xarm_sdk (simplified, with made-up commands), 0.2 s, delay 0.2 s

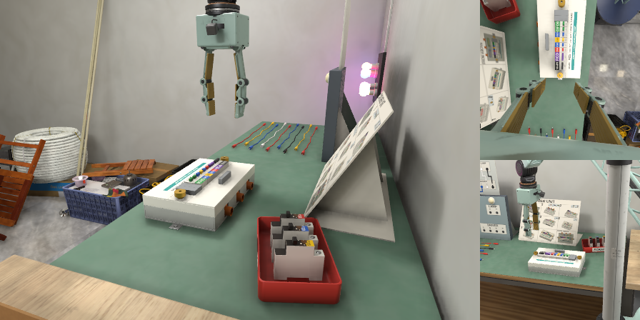R 601 709 1072, 0 0 -100, -99 11 0, 80. Base. Camera 937 -92 1202, -32 89 -31, 94 34 0
arm.set_servo_cartesian([600.7, 709.3, 1072.4, -179.8, 0.3, -96.4])
arm.set_gripper_position(385)
base.move(0.0, 0.0, 0.0)

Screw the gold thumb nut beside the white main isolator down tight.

finish()
